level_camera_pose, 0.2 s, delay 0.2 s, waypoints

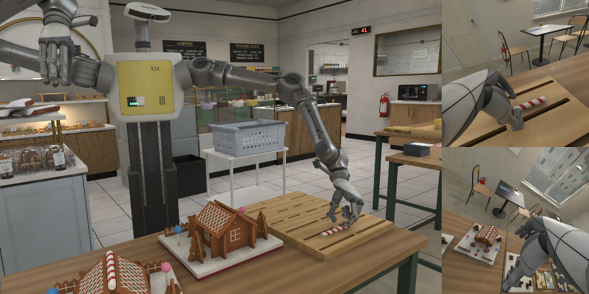R -387 -25 822, 0 100 0, 23 0 -97, 104, tips 9 -10 133, 25 112 135, 7 113 135, -11 113 131. L 363 449 972, -36 91 -22, -52 0 86, 13, tips 16 -30 122, 18 -71 124, 7 -47 80, -11 -43 71. Base. Camera 1298, -1 19 98, 100 4 0
R403494456500600500523500403104t500500500i500500500m500500500r500500500 L591612493464591478448500586013t500500500i500500500m500500500r500500500 B500500500

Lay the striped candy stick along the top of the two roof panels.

L590612493464591478449500586013m500501500r500500501 B500501500
